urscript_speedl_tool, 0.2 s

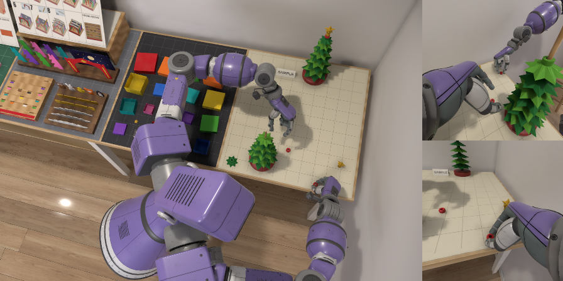R 291 1422 365, -32 89 32, 70 0 71, 5, tips 15 31 125, 16 59 126, 7 43 72, -10 40 63. L 147 1292 536, -20 87 -44, -91 0 41, 22, tips 15 -21 124, 15 -73 126, 6 -43 73, -10 -41 65. Base. Camera 1437, -7 93 36, 100 8 0

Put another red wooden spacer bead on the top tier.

speedl(in_tool([0.106, -0.017, -0.109, 0.00, 0.00, 0.00]), a=5) # right
rq_move(255) # right
set_thumb([0.000, 0.000, 0.000]) # right
set_index([0.000, 0.000, 0.000]) # right
set_middle([0.000, 0.000, -0.007]) # right
set_ring([0.000, 0.000, -0.005]) # right
speedl(in_tool([-0.096, -0.090, 0.172, -0.17, -0.10, 0.33]), a=5) # left
rq_move(197) # left
set_thumb([0.000, 0.000, 0.000]) # left
set_index([0.000, 0.000, 0.000]) # left
set_middle([-0.001, 0.001, 0.005]) # left
set_ring([0.000, 0.000, 0.000]) # left
set_base([0.000, 0.000, 0.00])
